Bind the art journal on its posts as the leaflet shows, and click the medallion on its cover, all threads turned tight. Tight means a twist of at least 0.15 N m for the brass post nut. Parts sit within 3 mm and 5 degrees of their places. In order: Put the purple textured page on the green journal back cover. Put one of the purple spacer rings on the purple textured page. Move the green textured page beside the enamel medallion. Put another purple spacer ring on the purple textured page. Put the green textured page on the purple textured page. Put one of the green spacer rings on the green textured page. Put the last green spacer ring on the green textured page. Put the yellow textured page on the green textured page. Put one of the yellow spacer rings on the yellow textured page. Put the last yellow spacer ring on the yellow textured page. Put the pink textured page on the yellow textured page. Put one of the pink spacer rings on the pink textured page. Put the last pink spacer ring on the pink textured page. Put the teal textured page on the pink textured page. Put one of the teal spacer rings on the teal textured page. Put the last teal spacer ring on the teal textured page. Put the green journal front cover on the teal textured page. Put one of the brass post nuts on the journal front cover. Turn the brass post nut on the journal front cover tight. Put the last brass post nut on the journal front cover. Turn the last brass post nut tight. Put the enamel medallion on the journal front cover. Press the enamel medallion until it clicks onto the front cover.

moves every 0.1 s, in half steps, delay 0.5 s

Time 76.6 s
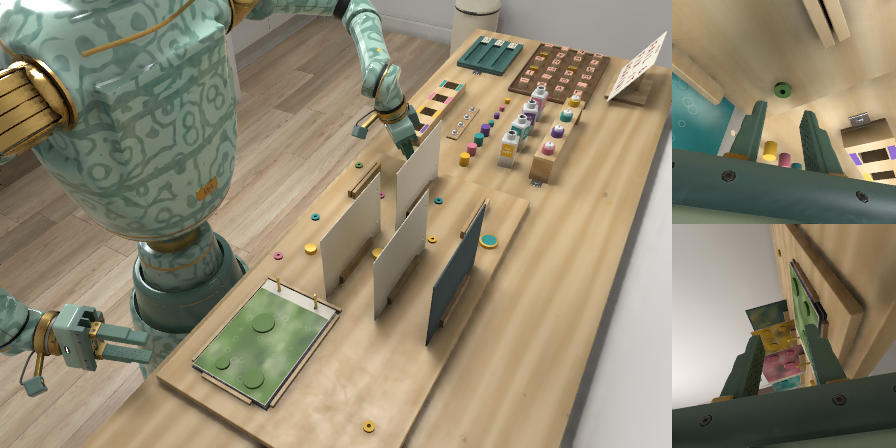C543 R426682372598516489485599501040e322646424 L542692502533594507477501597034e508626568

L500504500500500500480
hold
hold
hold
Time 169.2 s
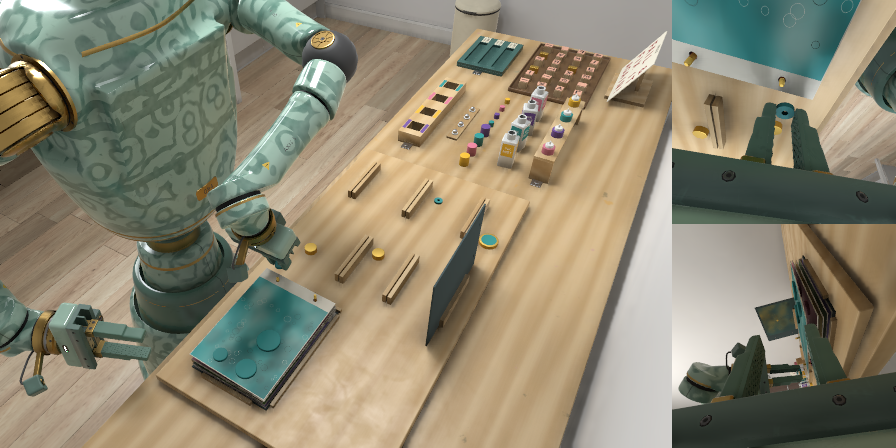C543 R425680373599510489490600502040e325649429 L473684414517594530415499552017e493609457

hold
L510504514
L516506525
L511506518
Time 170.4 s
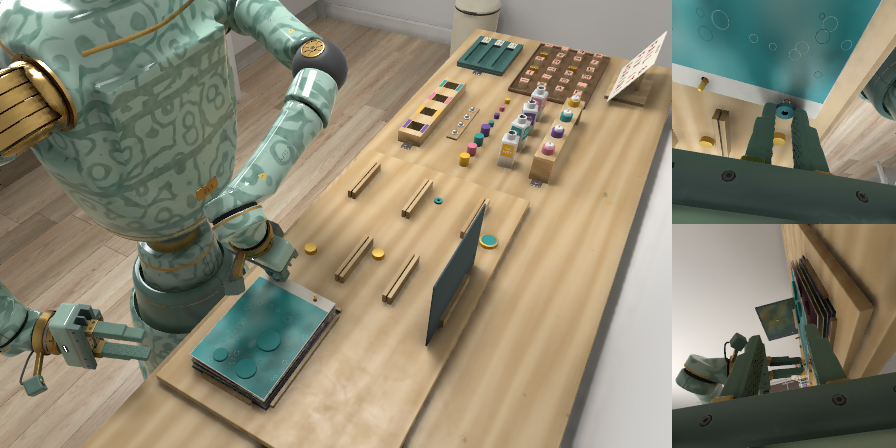C543 R425680373599510489491600502040e325649429 L474686413518594529415500552017e495611458

hold
L500506500
L500512500
L500514500
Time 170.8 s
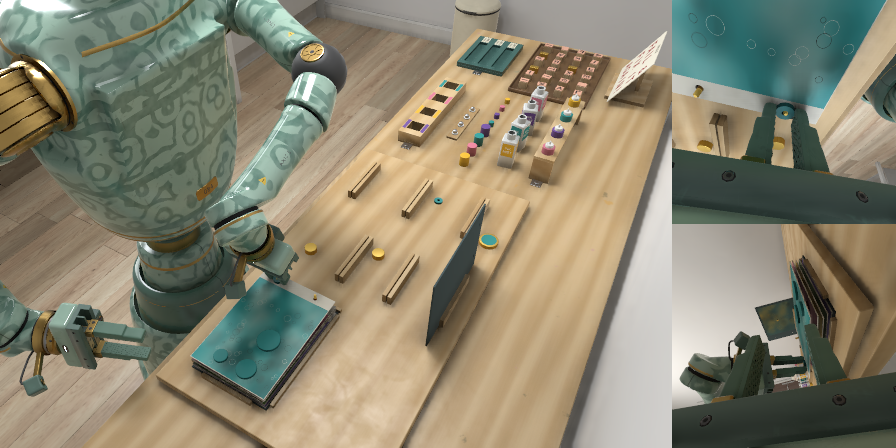C543 R425680373599510489490600502040e325649429 L474688413517594529415500552017e495612458

L500514502
L500512502500500502505
L502510502500500502510
L502500500
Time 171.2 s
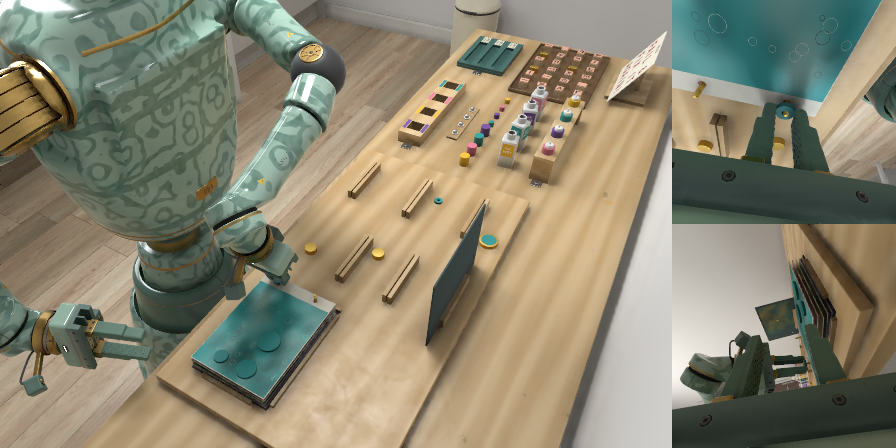C543 R425680373599510489490600502040e325649429 L474688413518594529415500552017e494612458

hold
hold
hold
hold
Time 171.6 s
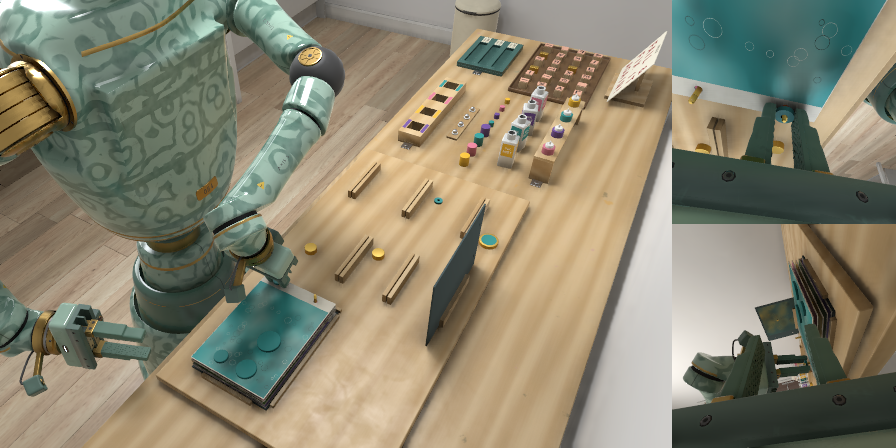C543 R425680373599510489490600502040e325649429 L474690413518594529415500552017e494614458

L525476518500510500500
L554456539500524500500
L574468553500532500500
L581490560500536500500
L585502563500540500500
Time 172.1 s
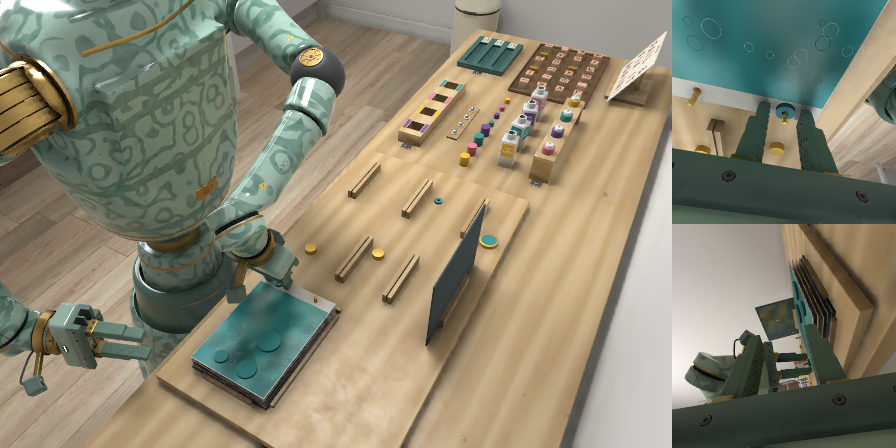C543 R425680373599510489490600502040e325649429 L474690413518594529415500552028e494614458

L587506563500540500503
L587508563502538500500e556518590
L585506563502538498500e549520595
L585506563500538498500
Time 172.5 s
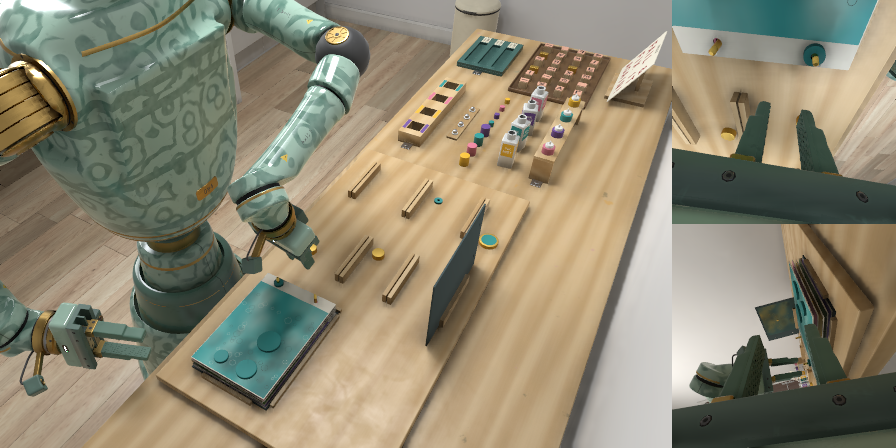C543 R425680373599510489491600502040e325649429 L486684422523594525426500567028e504608466

L583508562500538500500
L583508560500538500500
L583508560500540500500
L585508563500540500500
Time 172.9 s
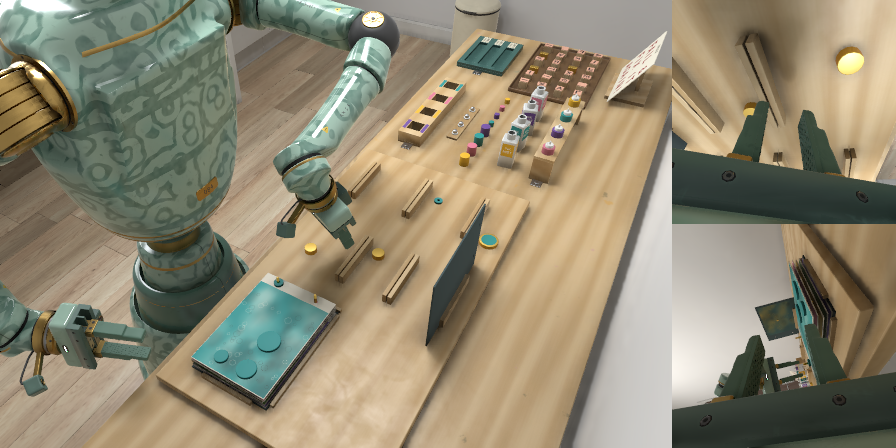C543 R425680373599510489490600502040e325649429 L505686436529594517450500586031e519611485

L583506562500538500500
L583506560500538498500
L583508560500540498500
L583506560500540500500
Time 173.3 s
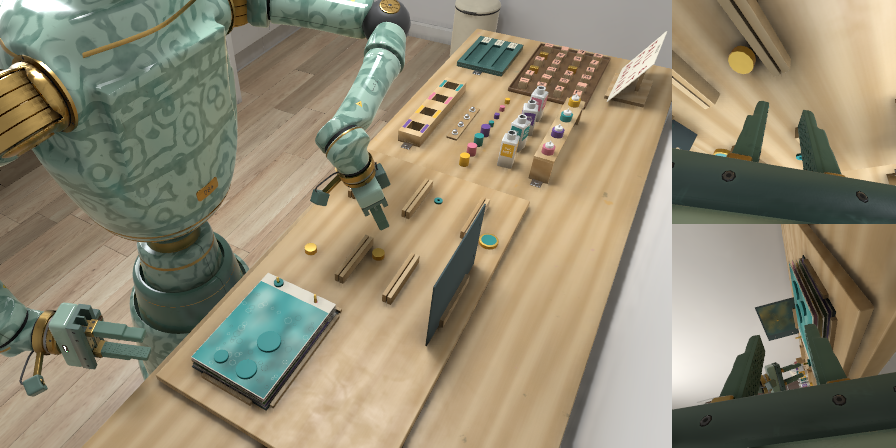C543 R425680373599510489490600502040e325649429 L526687452533594506481500598031e527615515

L575506559500536500500
L547502536500524498500
L514500511
L500500498
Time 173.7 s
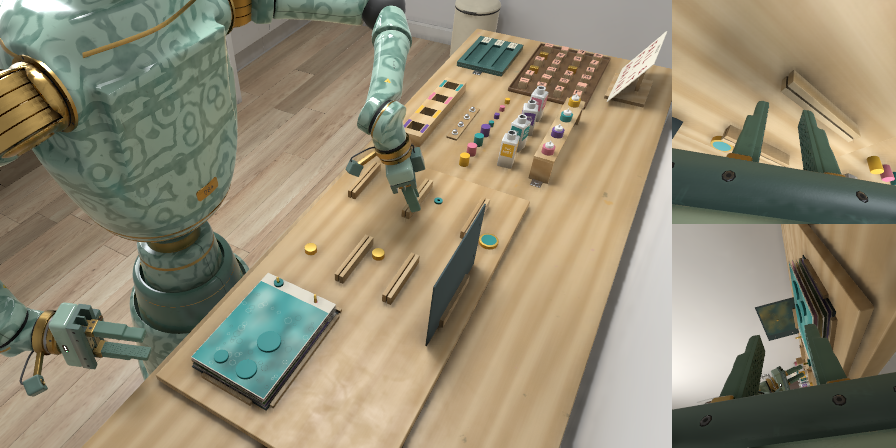C543 R425680373599510489490600502040e325649429 L543689464534594498507500600031e526616532

hold
hold
hold
L498526500
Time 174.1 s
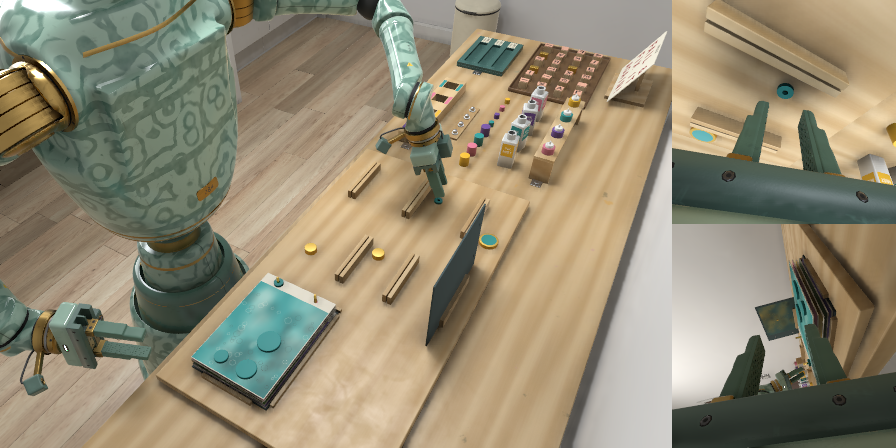C543 R426680373599510489490600501040e325649429 L556690474533594490528500596031e523616546

L498548498500500502500
L500538500
L500516502
L498504500
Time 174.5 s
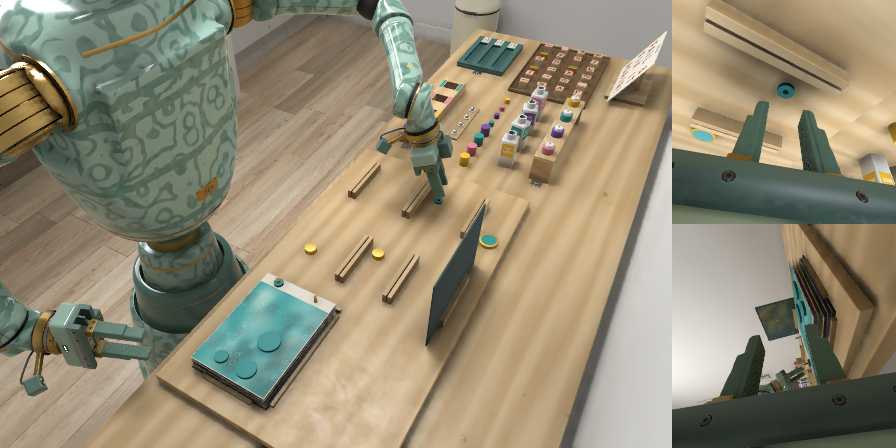C543 R426680373599510489490600501040e325649429 L556690474533594490528500596031e523616546

hold
hold
L500502500500500500483
hold
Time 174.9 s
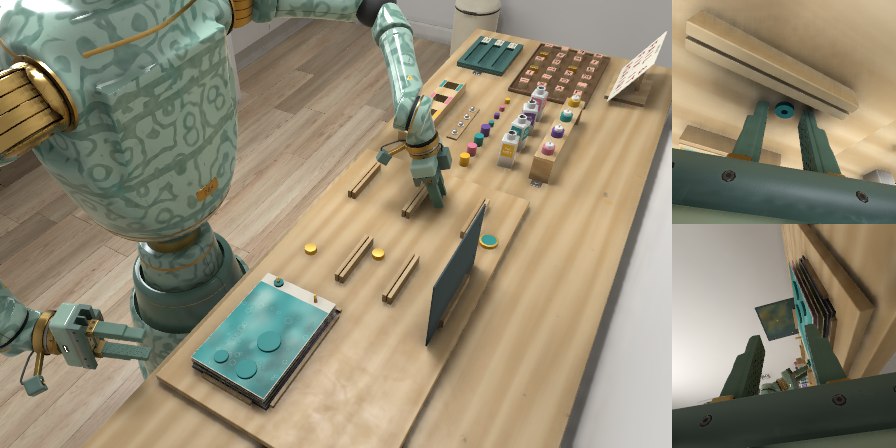C543 R426680373599510489490600502040e325649429 L556697473532594490528500596031e522619544

hold
hold
hold
hold
L481468479
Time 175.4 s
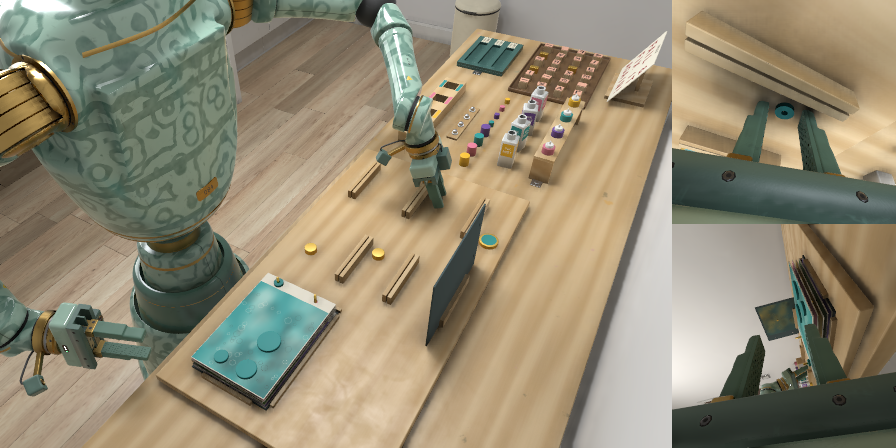C543 R425680373599510489490600502040e325649429 L556697473533594490528500596023e522620544

L461438457
L445436440502498500500e515472456
L437452429502494500500e517478436
L434466424500486500500e515486419
L432476424500474500500e511488407
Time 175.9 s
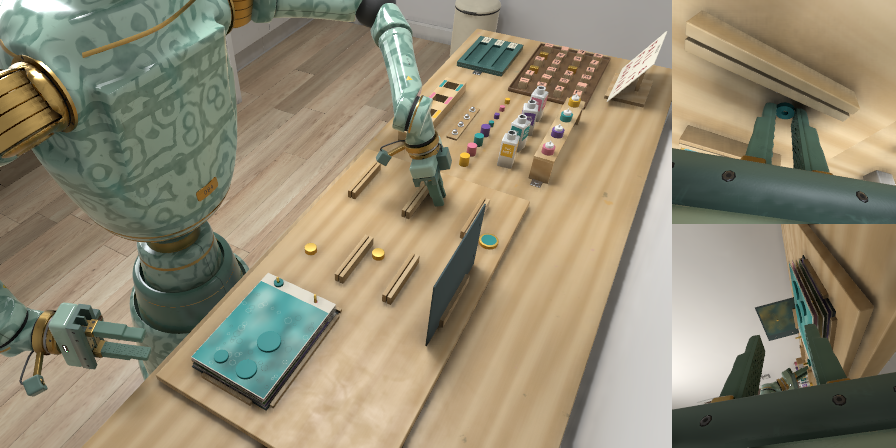C543 R425680373599510489490600502040e325649429 L555697473533594490528500596017e522620544

L429484425500460500500e504488389
L429490425500450500500
L429496425500442500500
L427498425500438500500
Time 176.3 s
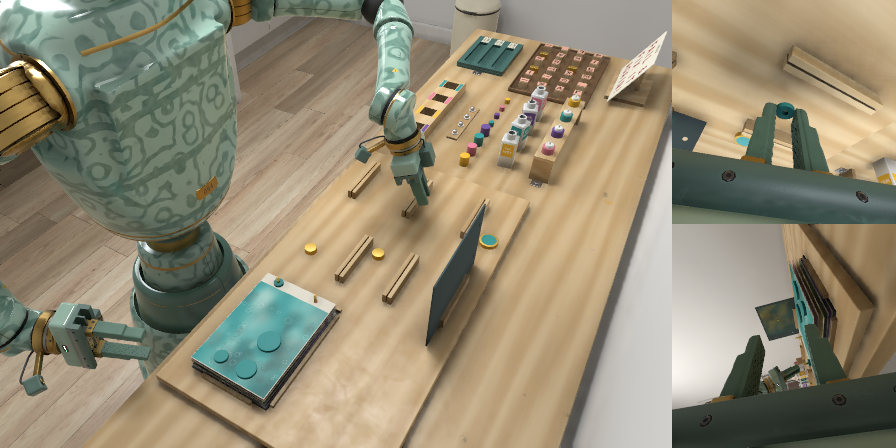C543 R425680373599510489491600502040e325649429 L543685459533594492525500597017e525615535

L427498425500436500500
L425500427500438500500
L425500425498446500500
L426500423498458500500
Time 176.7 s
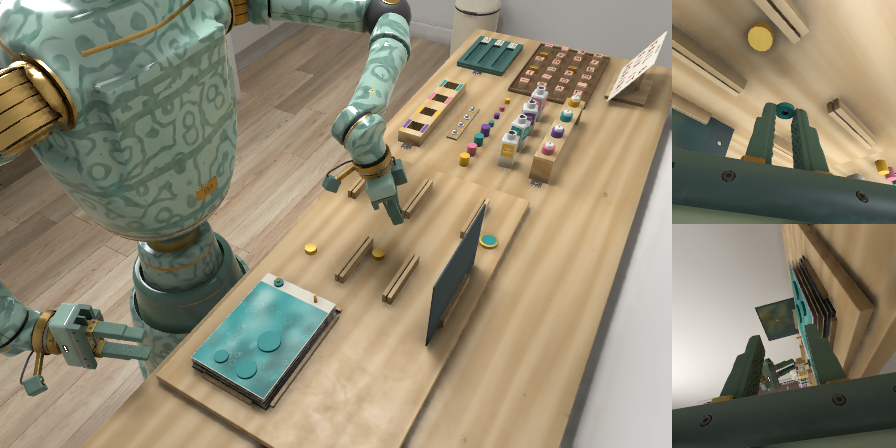C543 R425680373599510489490600502040e325649429 L527682442534594503492500600017e527612512

L426502423500470500500
L428506423500482500500
L428506421498492500500
L433506426
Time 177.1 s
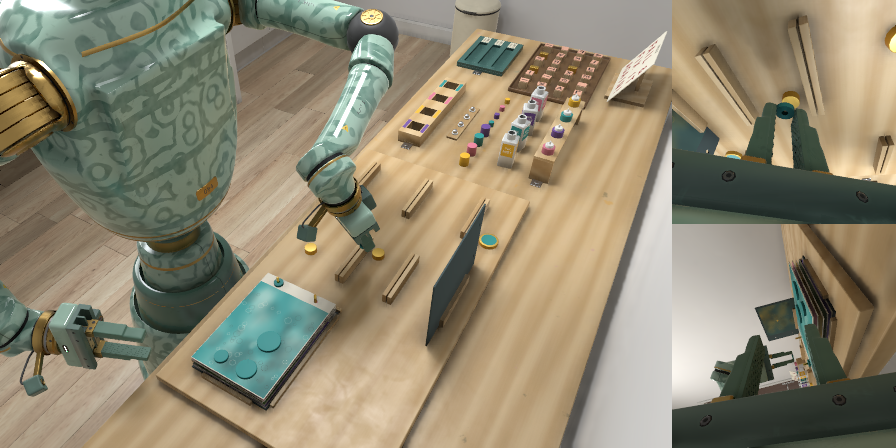C543 R425680373599510489490600502040e325649429 L511682425529594519448499585017e518609484

L459504457498500500500
L488502486
R502498502
hold
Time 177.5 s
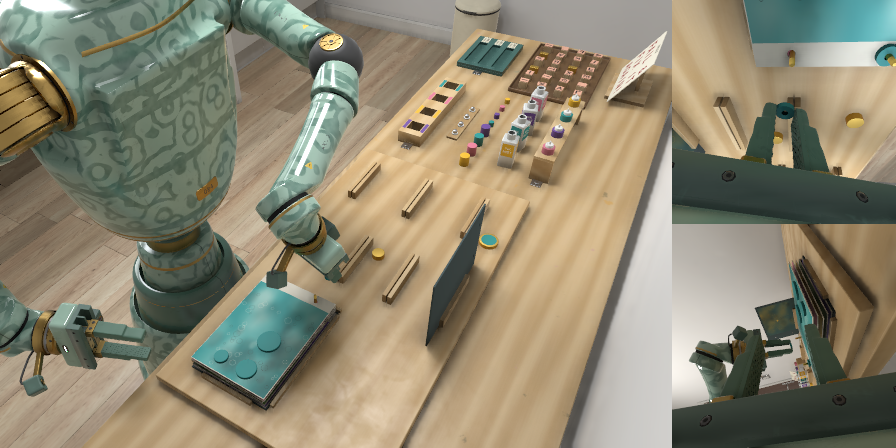C543 R425680373599510489490600502040e325649429 L495683408525594525431499573017e502610463

hold
hold
L512502512
L521506522
